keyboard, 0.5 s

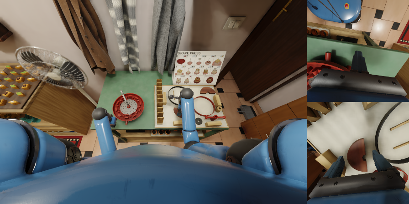R 210 740 347, 3 100 0, 28 -1 96, 86. L -300 759 224, 1 100 0, -100 1 2, 0. Base. Head 0 61. Camera 805, 0 87 49, 100 0 0

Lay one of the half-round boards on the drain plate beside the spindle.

R> a2 f17 s4
